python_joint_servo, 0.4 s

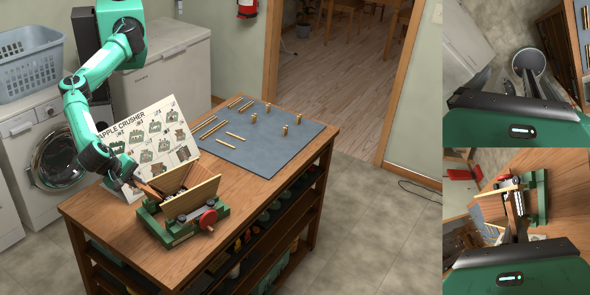R joints 102 126 -101 48 -56 89 -14, 46 -912 231, 60 19 -78, -70 -34 -62, 8. L joints 107 68 -76 136 -63 105 -107, 352 278 429, -1 0 -100, 0 -100 0, 110. Torso joints 790. Base. Camera 69 -2018 1138, 18 80 -58, 98 -22 0
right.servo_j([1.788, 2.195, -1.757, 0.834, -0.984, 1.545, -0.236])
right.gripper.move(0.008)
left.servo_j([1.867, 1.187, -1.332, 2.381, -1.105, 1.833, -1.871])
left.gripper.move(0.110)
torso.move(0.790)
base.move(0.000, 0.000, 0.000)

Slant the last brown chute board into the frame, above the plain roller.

right.servo_j([1.797, 2.182, -1.776, 0.821, -0.982, 1.552, -0.240])
right.gripper.move(0.000)
left.servo_j([1.867, 1.186, -1.333, 2.381, -1.105, 1.833, -1.870])
